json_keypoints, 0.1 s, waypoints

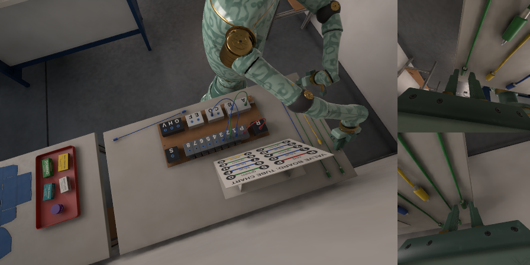R 672 -283 843, 31 -37 -88, 75 66 -2, 24. L 405 20 846, -33 37 -87, -75 -66 0, 24. Base. Camera 190 -764 1801, -20 27 -94, 91 41 -7
{"right": {"points": [634.9, -238.2, 948.7, 655.3, -296.9, 843.8, 688.1, -268.2, 843.1]}, "left": {"points": [444.1, -23.7, 950.0, 388.3, 5.9, 845.6, 420.9, 34.8, 845.5]}, "base": [0.0, 0.0, 0.000]}

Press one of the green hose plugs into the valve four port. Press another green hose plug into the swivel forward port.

{"right": {"points": [634.2, -235.9, 936.5, 654.3, -294.9, 831.7, 687.5, -266.6, 831.2]}, "left": {"points": [443.3, -23.8, 938.2, 388.2, 6.0, 833.6, 421.1, 34.7, 833.6]}, "base": [-1.2, 0.2, 0.000]}
